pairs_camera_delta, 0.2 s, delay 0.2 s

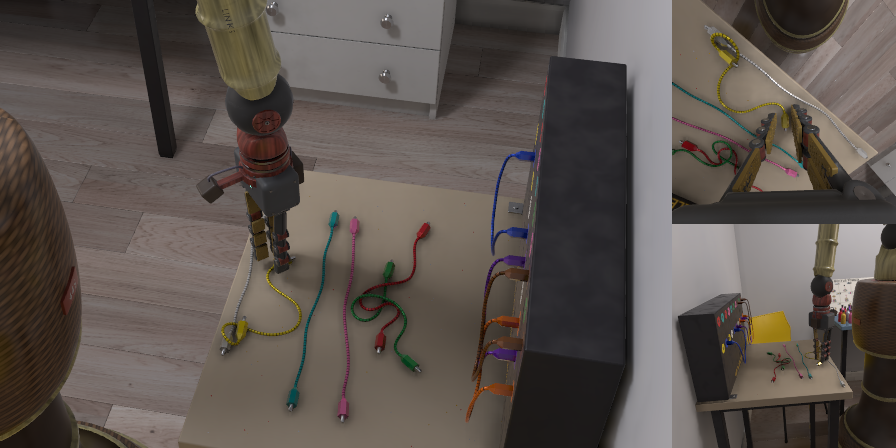R -86 40 1447, 2 68 73, -50 -62 60, 24. Camera 1878, -1 -69 -73

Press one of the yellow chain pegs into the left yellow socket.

position x=+1 y=+13 z=+12 rotation rx=+0.0 ry=+0.1 rz=+0.0
